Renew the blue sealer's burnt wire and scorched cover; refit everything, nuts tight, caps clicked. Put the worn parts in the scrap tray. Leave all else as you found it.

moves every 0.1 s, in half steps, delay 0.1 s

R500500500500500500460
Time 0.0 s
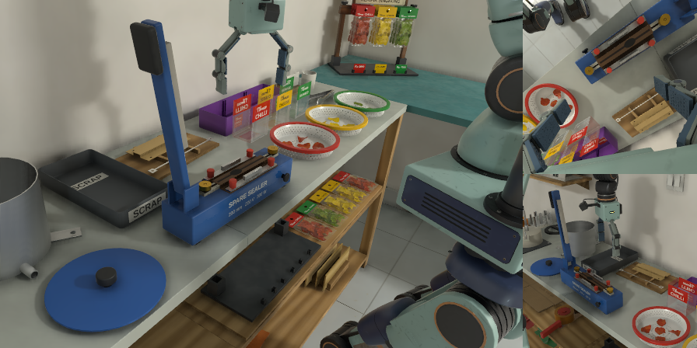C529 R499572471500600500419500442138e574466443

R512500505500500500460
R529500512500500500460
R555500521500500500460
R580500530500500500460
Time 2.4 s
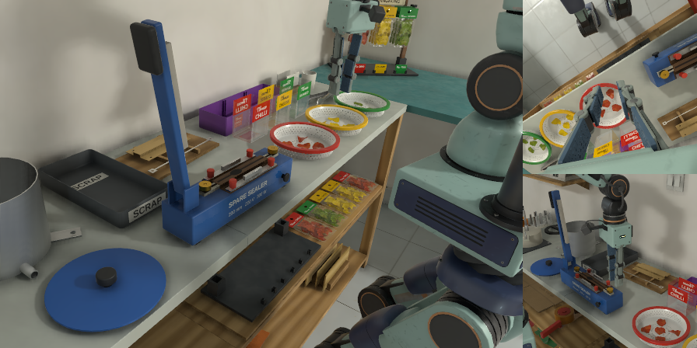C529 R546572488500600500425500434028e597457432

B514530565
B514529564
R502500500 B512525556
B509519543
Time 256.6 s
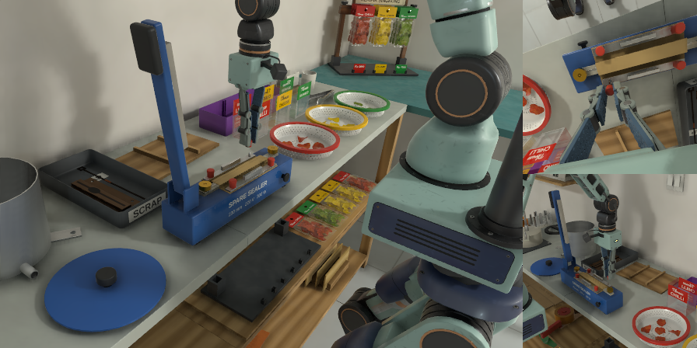C529 R499599471500600500441500419014e550466438

R506514494
R504516495
R503514498
R500514500
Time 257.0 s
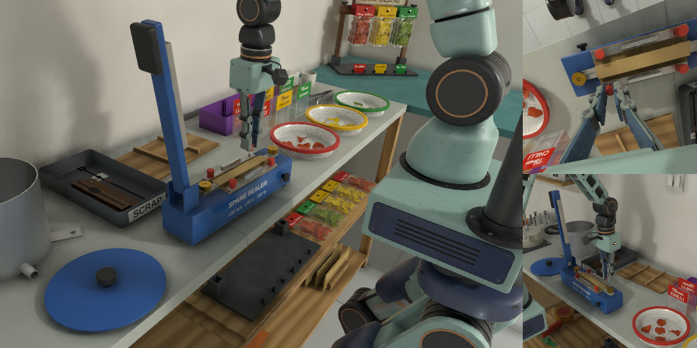C529 R499602470500600500441500419014e550466438

R500516500
R500518500
R500518500
R500518500
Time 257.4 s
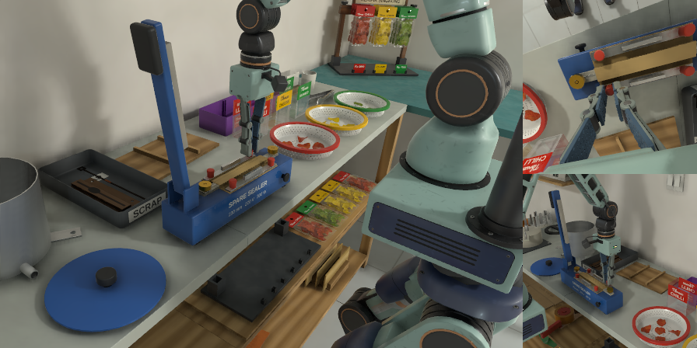C529 R500605470500600500441500419014e548468439

R498522501
R498524501
hold
R498516501
R498508501
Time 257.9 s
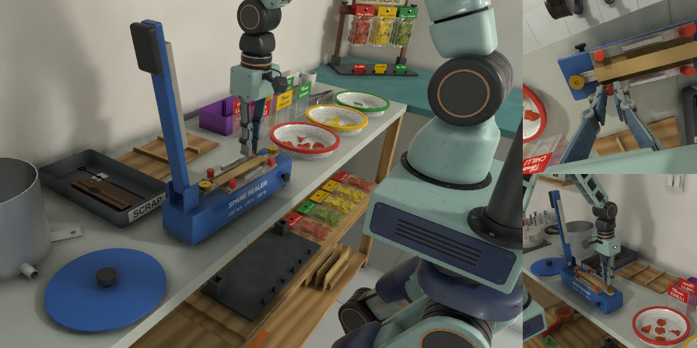C529 R500605470500600501441500419014e547468440

R498504501
R498500501
R498498501
hold
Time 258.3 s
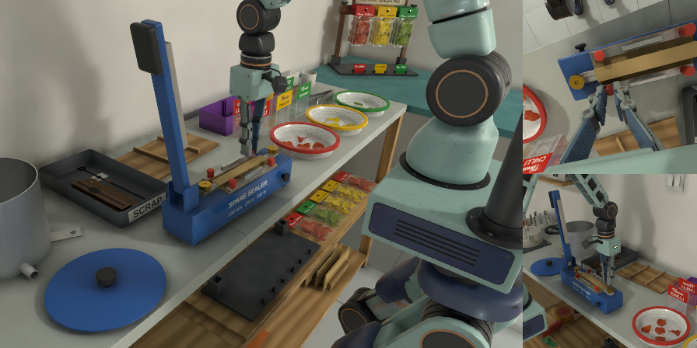C529 R500605470500600500441500419014e548468440

hold
R498498501500500500514
hold
hold
hold
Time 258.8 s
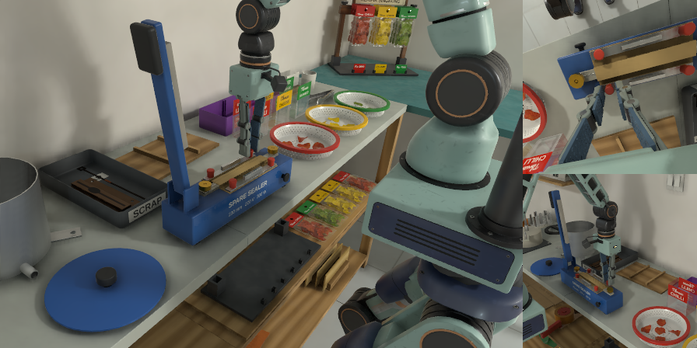C529 R499605470500600500441500419028e548468440

hold
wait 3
R502484499
R502462499
R502434499
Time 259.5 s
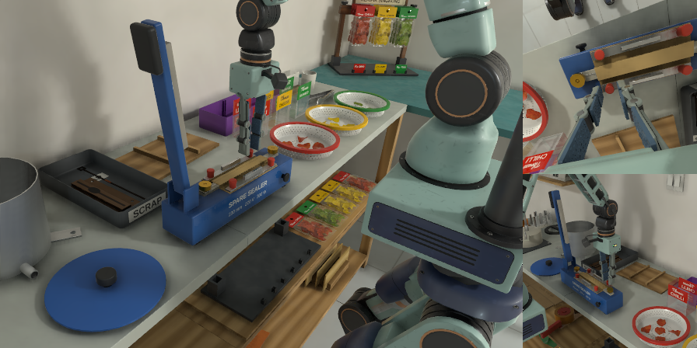C529 R499604470500600500441500419028e549467439

R501420497
R501446497
R502484499e500496484
Re486500481
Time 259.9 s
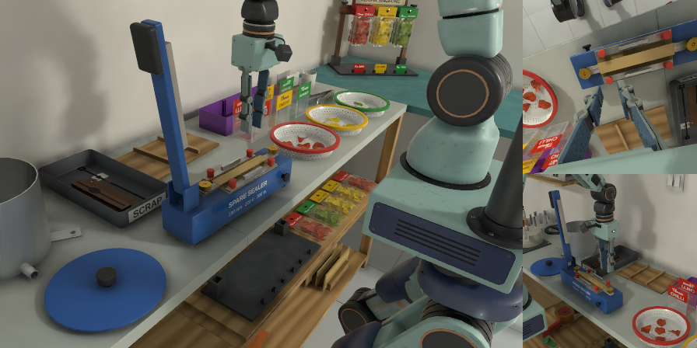C529 R500590470500600500441500420028e556463433

Re484502482
Re487502482
Re486502481
R506482494500500500540
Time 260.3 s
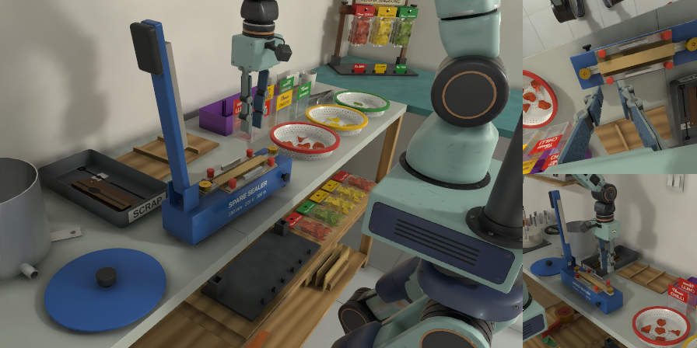C529 R500590470500600500441500419028e554463429

R518448480500500500540
R536426466500500500540
R550428451500500500540
R556442445499500498529
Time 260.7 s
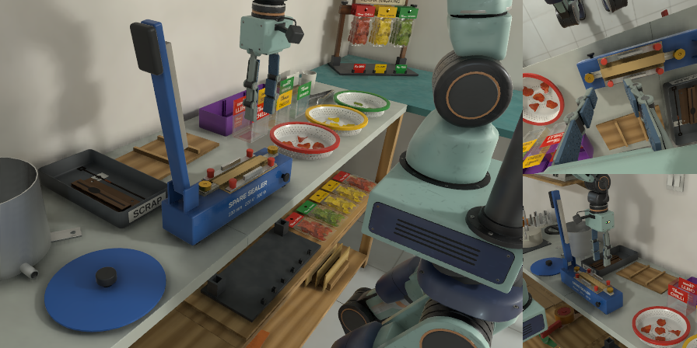C529 R504580466500600500441500419051e563459424

R555454443
R545464454
R532474469
R519486481
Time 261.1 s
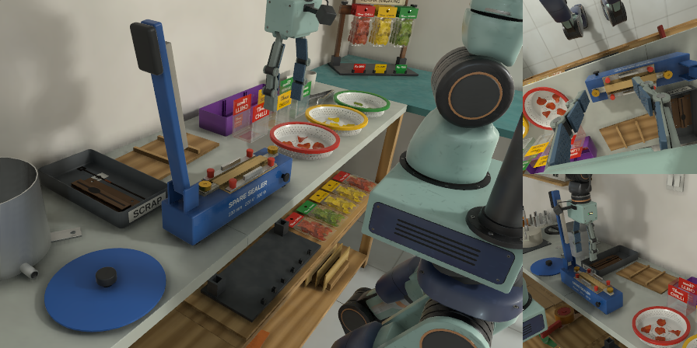C529 R516568454499600500441500419080e583456417

hold
hold
hold
R500500500
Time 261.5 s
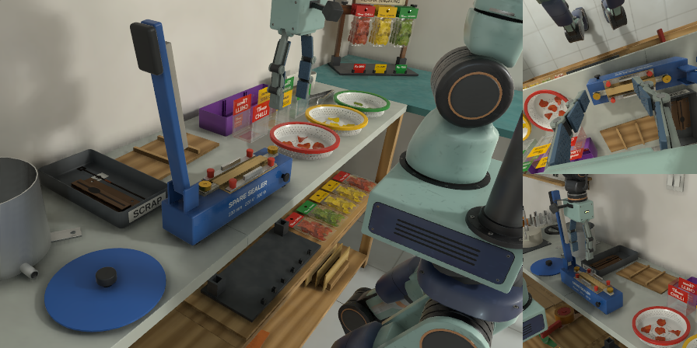C529 R517567452500600500441500419080e587456416

hold
hold
hold
hold
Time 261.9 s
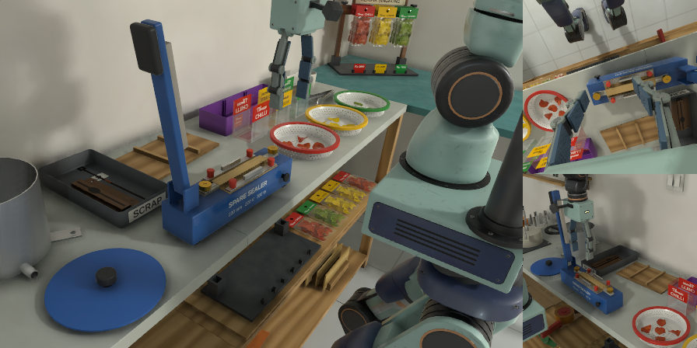C529 R518567452500600500441500419080e586456416

hold
hold
hold
hold
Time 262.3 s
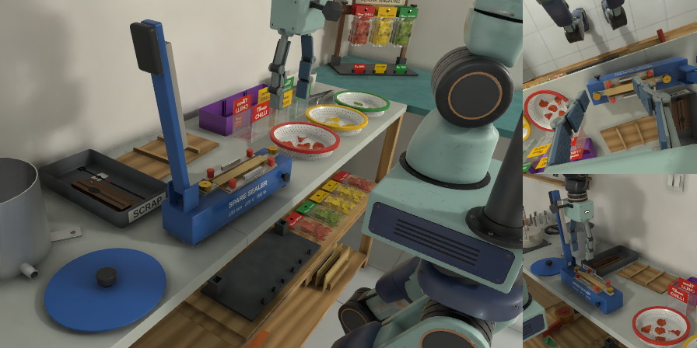C529 R518567452500600500441500419080e586456416

done
